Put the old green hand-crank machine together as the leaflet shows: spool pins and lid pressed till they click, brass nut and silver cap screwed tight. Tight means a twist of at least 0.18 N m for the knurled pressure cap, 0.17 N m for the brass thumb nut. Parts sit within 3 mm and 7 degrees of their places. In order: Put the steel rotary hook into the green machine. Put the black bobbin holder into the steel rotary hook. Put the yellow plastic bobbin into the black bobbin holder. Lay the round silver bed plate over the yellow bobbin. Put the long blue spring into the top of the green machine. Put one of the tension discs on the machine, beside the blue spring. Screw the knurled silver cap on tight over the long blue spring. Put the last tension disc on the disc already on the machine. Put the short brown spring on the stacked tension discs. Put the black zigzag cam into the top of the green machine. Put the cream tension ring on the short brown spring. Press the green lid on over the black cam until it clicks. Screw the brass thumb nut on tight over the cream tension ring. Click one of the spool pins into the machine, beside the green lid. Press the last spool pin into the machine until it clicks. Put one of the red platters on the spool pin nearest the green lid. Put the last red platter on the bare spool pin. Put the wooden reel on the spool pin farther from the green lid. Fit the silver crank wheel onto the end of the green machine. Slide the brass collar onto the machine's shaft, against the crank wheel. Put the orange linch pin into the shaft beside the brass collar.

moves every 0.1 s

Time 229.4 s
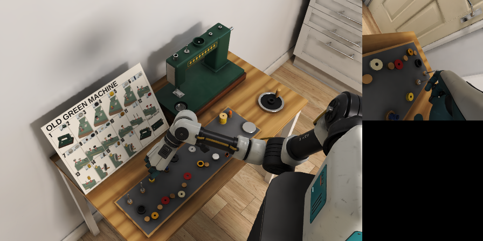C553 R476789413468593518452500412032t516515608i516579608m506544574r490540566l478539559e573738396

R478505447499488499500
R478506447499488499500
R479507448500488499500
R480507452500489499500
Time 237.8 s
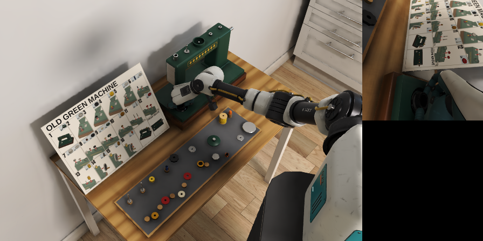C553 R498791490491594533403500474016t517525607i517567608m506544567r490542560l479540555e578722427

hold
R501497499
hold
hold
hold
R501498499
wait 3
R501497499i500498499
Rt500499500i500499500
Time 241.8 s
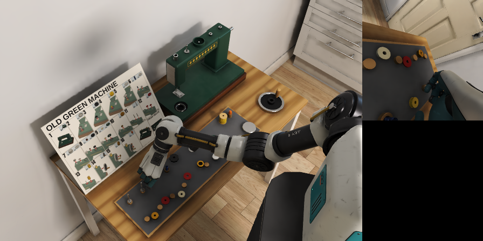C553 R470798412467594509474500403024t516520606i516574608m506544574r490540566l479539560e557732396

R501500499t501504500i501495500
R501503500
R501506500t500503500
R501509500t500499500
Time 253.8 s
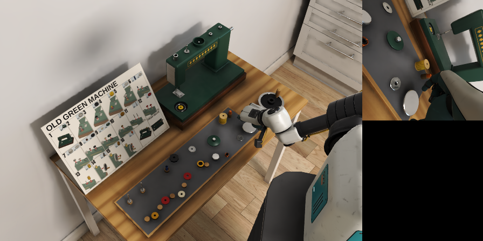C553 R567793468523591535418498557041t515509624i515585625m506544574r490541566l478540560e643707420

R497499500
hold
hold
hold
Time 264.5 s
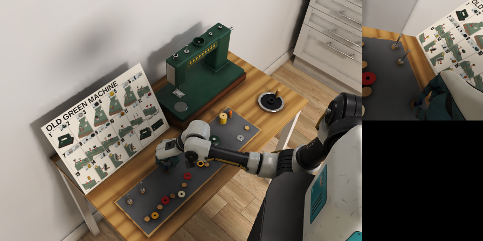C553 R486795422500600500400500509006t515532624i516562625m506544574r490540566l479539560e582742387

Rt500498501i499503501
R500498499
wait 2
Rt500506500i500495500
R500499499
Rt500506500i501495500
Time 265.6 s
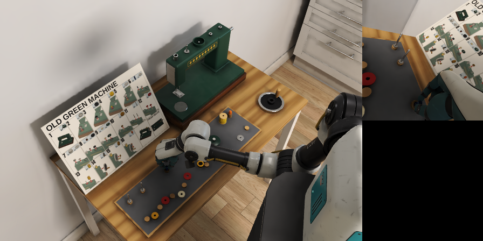C553 R486795422500600500400500509000t515537625i516558626m506544574r490540566l479539560e582742387

Ri501491497l501500497
Rt501509497m500500497r500500497
R500498499m500500497r500500497l501501497
R500495499m500500497r500500497
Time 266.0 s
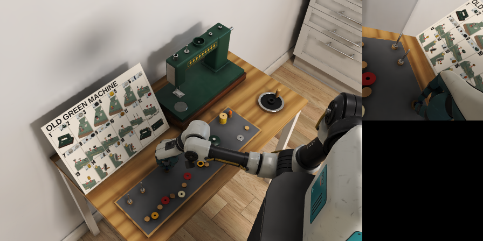C553 R486795422500600500400500509000t515538624i516557626m506544571r490540563l479539557e582742387

R500490499m500500497r500500497l500500498
R500483500m500500497r500500497l500500498
R500477500
R501472501m500500497r500501497l500501498
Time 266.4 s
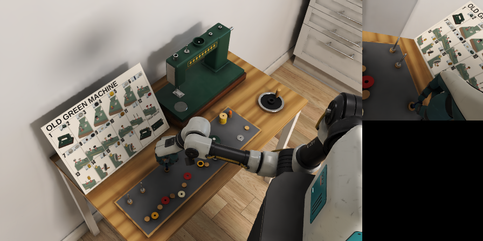C553 R486789422500600500400500509000t515538624i516557626m506544567r490540559l479540553e582742388

R502470505500501500500
R504467514500503500500i501491497m500500497l500501498
R506465524500505500500
R509463533500506500500t501508498m500501498r499501499l500501499
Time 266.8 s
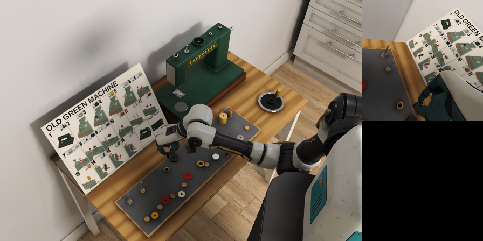C553 R487777427500600500401500512000t515538624i516557626m507544564r490541557l478541551e584741395

R511462538500507500500
R512461541500508499500
R511461541500508499500r500502500
R511461541500508500500
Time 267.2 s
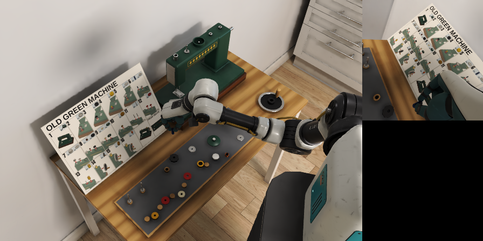C553 R491764442500600500402500522000t515538624i516557626m507545563r490542556l478542551e588733413

R511462540500508500500
R512461541500508500500
R512462541500508500500
R512461541500508500500
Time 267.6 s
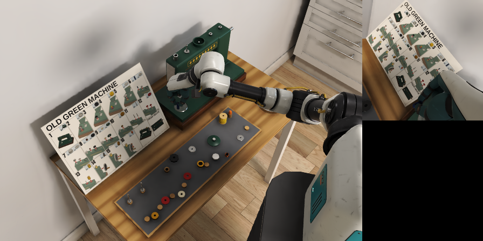C553 R496749458500600500405500532000t515538625i516557626m507545563r490543556l478542551e594719432

R511462541500508500500
R509463542501508500500
R506465542501508500500
R500469545500508500500
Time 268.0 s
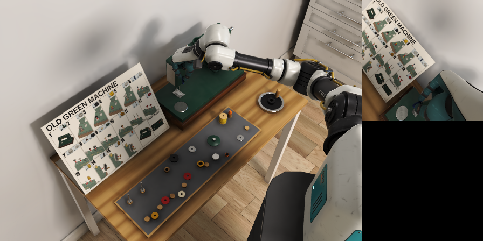C553 R501733478500600500410500544000t515538625i516557626m507545563r490543556l478542551e598703444

R494474548500508500500
R488480549500508500500
R485484547501508500500
R486491539501506500500
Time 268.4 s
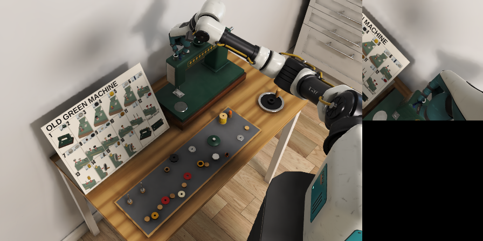C553 R497724498500600499416500554000t515538625i516557626m507545563r490543556l478542551e581703443

R490498529501504500500
R495503516
R498505506502501500500
hold
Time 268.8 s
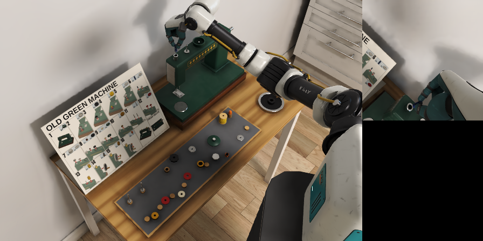C553 R494725507500600499418500557000t515538625i516557626m507545563r490543556l478542551e571701441

R501501498
hold
hold
hold
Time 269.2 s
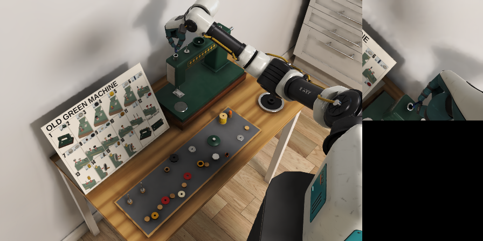C553 R494726507500600500418500557000t515538625i516557626m507545563r490543556l478542551e571702441

R500500498500500501500
R501503498500500502500
R501506498500501502500
R501508498500501502500
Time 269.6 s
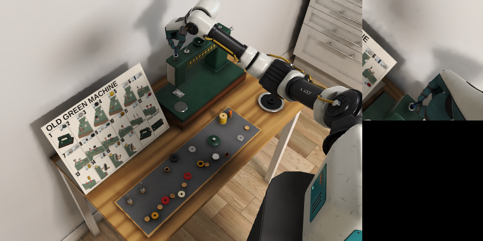C553 R494728507498600500418498558000t515538625i516557626m507545563r490543556l478542551e572703441

R501509498
R501508498
R501507498
R500508498
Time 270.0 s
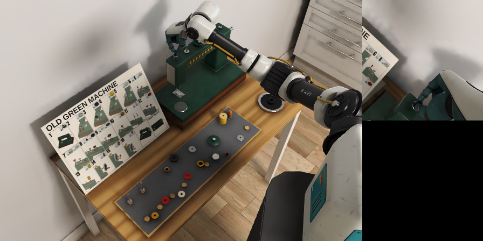C553 R494732506497600500418497558000t515538625i516557626m507545563r490543556l478542551e574704441

R501506499
R501503499
hold
hold
hold
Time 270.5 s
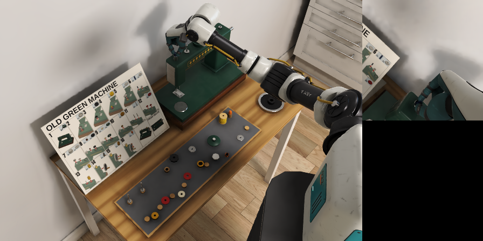C553 R494734506497600500418497558000t515538625i516557626m507545563r490543556l478542551e574705440

hold
hold
hold
R501497498
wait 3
Rt501504499i501495499
R501497498t500499500i500499500
Rt500498500i500502500
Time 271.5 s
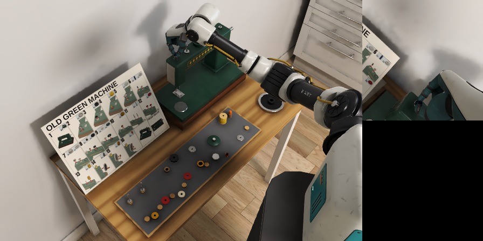C553 R494734506497600500418497558001t515536625i516558626m507545563r490543556l478542551e574705440

R501496498t500496500i499504500
R501492499t500495499i499506499m500500502r500499502l500499501
R501487499t500496500i499504500m500498506r500498506l501497503
R500484499i500502500m500499504r500499504l500499504
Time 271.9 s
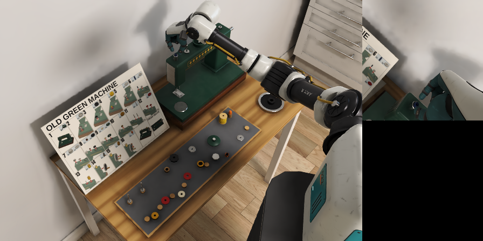C553 R494732506497600500418497558007t515532624i515563625m507545565r490542559l478540552e574704441

R500485498m500499506r500497504l500499503
R501490498i500499500m500500505r500498504l500501504
Rm500500505r500499504
Rr500500502
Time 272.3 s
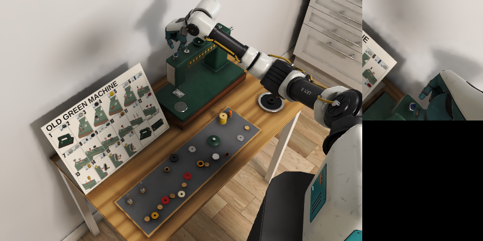C553 R494728506497600500418497558008t515531625i515563626m507544573r490540565l478541558e574703441

Rm499500502r500501502l500500501
hold
Rt501499500i500502500
Rt500490502i499512502
Rt500475502i499528502l501499501
Rt500464499i500536498
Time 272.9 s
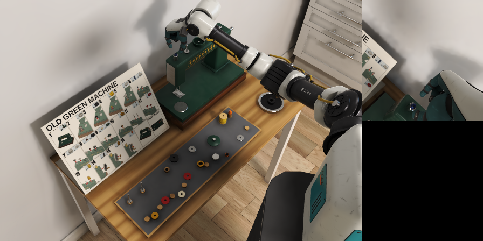C553 R494728506497600500418497558025t515520627i514577628m506544574r490541566l478540558e574703441

Rt501468496i501529495
Ri501516496
hold
Rl500500501
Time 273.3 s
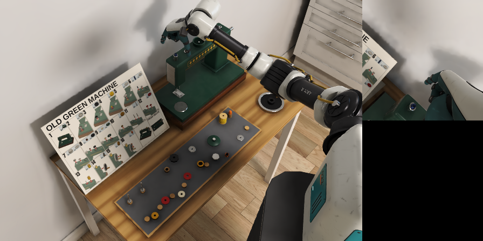C553 R494728506497600500418497558071t516489623i515606624m506544574r490541566l479539559e574703441

hold
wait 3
R501494498t500516502i500484502
R503489496t500518498i500483500
R510482490t499515496i499486496
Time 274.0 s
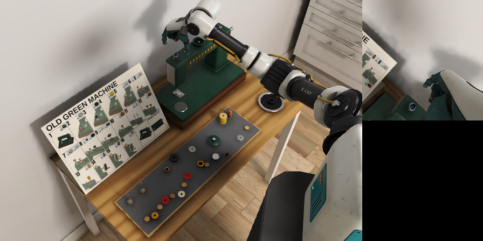C553 R494727506497600500418497558052t516501624i515592625m506544574r490541566l479539560e574703442

R518480483t499511489i500487484
R524484478t500510485i501489484
R526490476t501512488i501490489
R524498476t501507495i500501500
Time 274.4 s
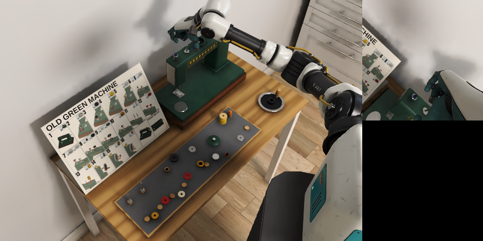C553 R503721499497600501419497558029t516516609i516577608m506544574r490541566l479539560e592697447

R518508480t500510496i501492497m500500498r500500498l500500498
R513517485t501503499i501497499m501500500r500499500l500499500
R511522489t501507497i502490495m500500499r500500498l500500499
R511533489500499499500t500497500i500500501m500500501r500500501l500500501
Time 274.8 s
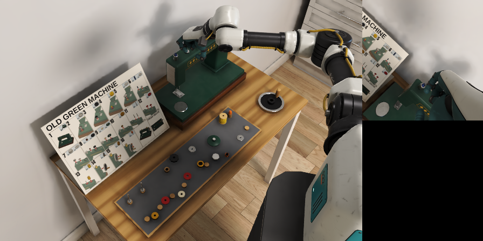C553 R509727493497600501419497558019t517523606i517571607m506544573r490540565l478539559e608679452

R512545487t500502499i501495499r500500499l501500500
R514554486t500498501i499503502m500500501r500500501
R515556487
R515555488i499503501
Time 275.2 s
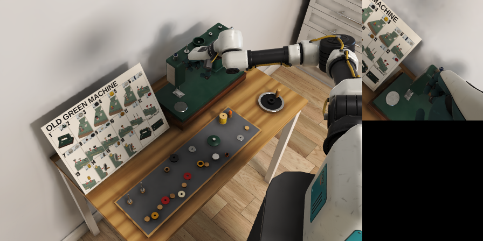C553 R514747488498600500418498557019t517523606i517571608m506544574r490540566l479539559e612688448

R514555487500500499500
R517551486
R520547483
R529539479
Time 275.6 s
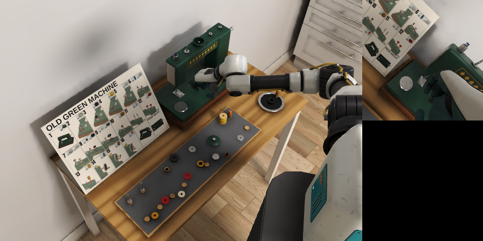C553 R521769482498600500418499557020t517523606i517571608m506544574r490540566l479539559e616705439

R536531475
R542524473500500499500
R546522470
R546520469
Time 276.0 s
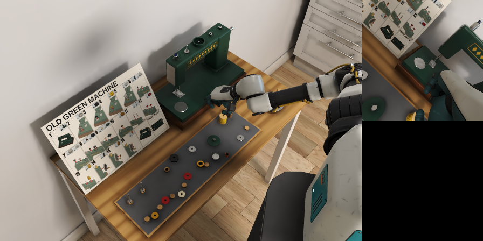C553 R535779474499600501418499557020t517523606i517571608m506544574r490540566l479539559e628699437

R546520468
R541520471
R535521475499500499500
R525522483
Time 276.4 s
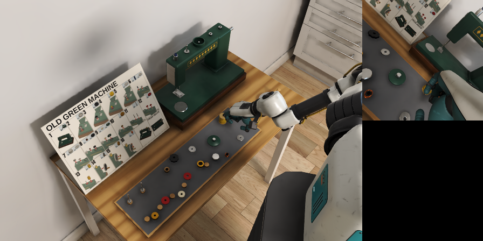C553 R554789460500600500418499557020t517523606i517571608m506544574r490540566l479539559e638695433

R515523491
R505519496
R500513498
R499506499
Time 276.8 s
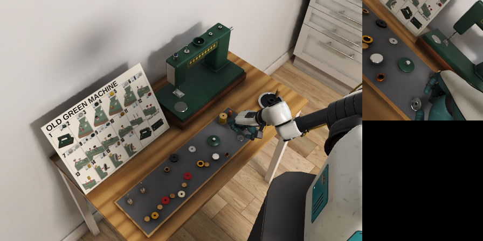C553 R558797458500600500418500557020t517523606i517571608m506544574r490540566l479539559e642705423

hold
hold
hold
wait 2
R497499500
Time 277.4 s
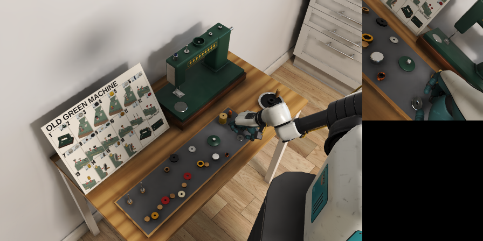C553 R558798458500600500418500557020t517523606i517571608m506544574r490540566l479539559e641706423

hold
hold
hold
R500502500
R500506500
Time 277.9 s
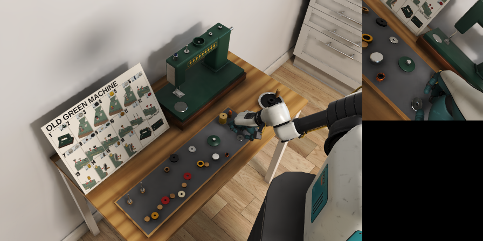C553 R557798458500600500418500557020t517523606i517571608m506544574r490540566l479539559e641707422

R500510500
R499512500
R499510500
R499507499
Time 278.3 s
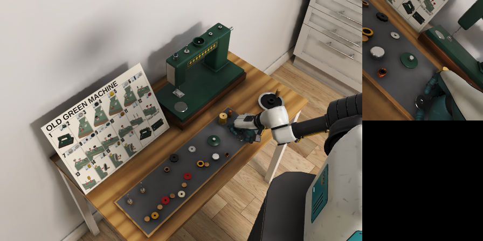C553 R558803458500600500418500557020t517523606i517571608m506544574r490540566l479539559e640712418

hold
hold
hold
R499500500t501505500i501495500
hold
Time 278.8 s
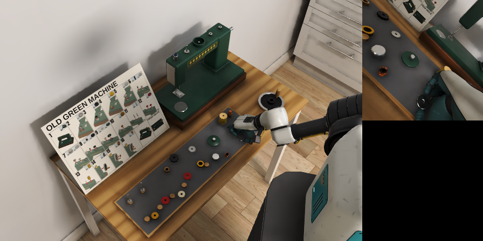C553 R558804458500600500418500557018t517523606i517570607m506544574r490540566l479539559e640713417

Ri500495500
R500500499t500502500i500496501
Ri500496501
Rt499498500i500499500
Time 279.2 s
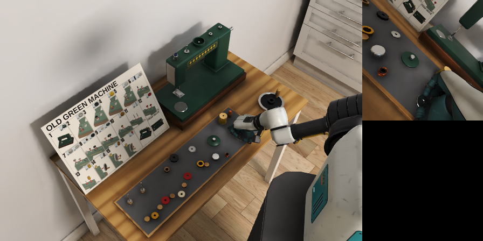C553 R557804458500600500418500557013t517527607i517565608m506544574r490540566l479539559e639713417

Rt500501498i501497498m500500497r500500497l500500498
hold
R500496499t501504499i501497499m500500497r500500497l500500497
R499491499m500500497r500500497
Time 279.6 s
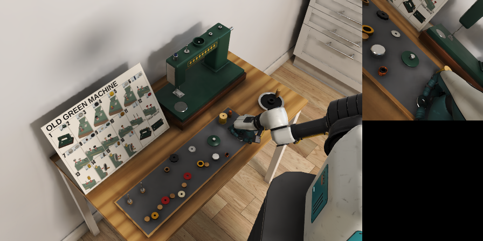C553 R558805458500600500418500557013t517527606i518565607m506544571r490540563l479539557e640713417

R497483501i500496499m500500497r500500497l501501498
R494477504t500504499i500495499m500500497r500500497l501501498
R488476512
R479477521m500500497r500501497l500500498
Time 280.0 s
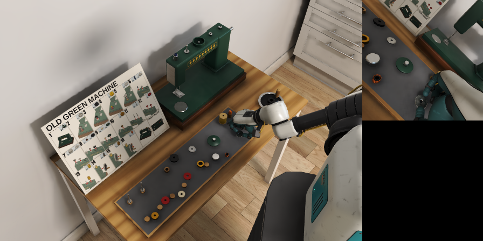C553 R556797461500600500418500557012t518527607i517565608m506544567r490540560l479540554e640705425

R470479530
R465481536
R462482539m500501498r499501499l500501499
R461480539
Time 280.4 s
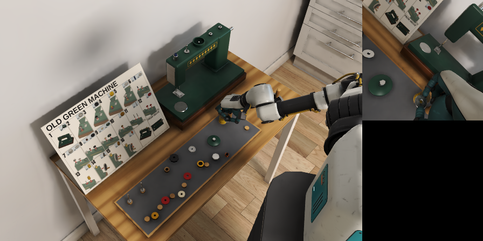C553 R543790475500600500418500557012t518527607i517565608m506544565r490541558l479540553e629705432

R463477537
R467473534r500501499l500501499
R472465529
R478457523
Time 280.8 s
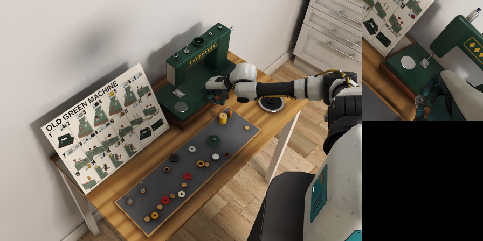C553 R530779489500600499418500557012t518528607i517565608m506545564r490542557l478542552e617707437

R483450518
R485446516
R486444515
R486444515
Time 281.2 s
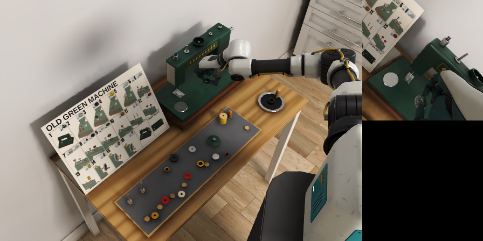C553 R523759497500600500418500557012t518528607i517565608m506545564r490542556l478542551e614692447

R486443515
R486445515
R487451514
R487456514
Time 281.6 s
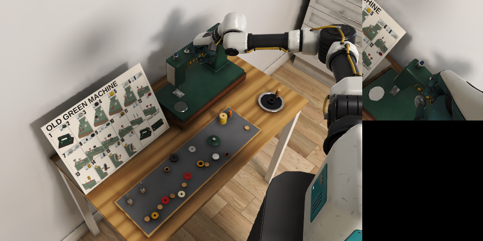C553 R518741503500600500418500557012t518528607i517565608m506545564r490542556l478542551e609679452

R487466514
R486478515
R484487516
R482491516
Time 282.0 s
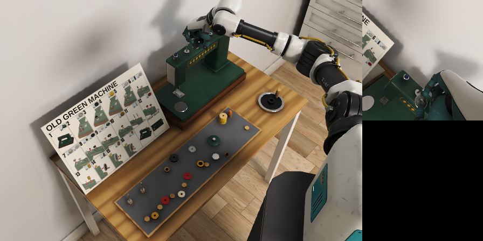C553 R512728510500600499418500557012t518528607i517565608m506545564r490542556l478542551e596693449

R481496517
R481503518
R487507512
R494507505
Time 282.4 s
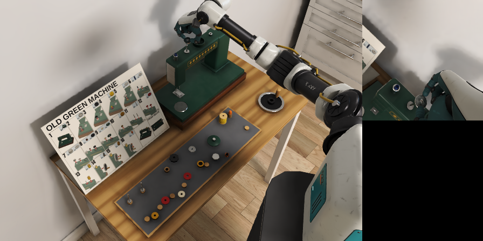C553 R505729517500600499418501557012t518528607i517565608m506545564r490542556l478542551e577698445

R500503501
hold
hold
hold
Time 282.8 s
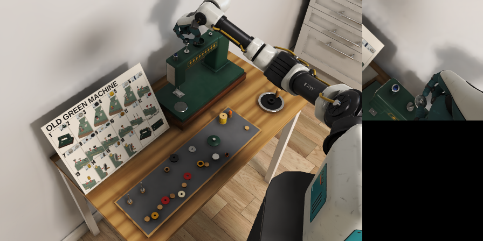C553 R505731518500600500418500557012t518528607i517565608m506545564r490542556l478542551e576698445

hold
hold
R501498498
R503497497
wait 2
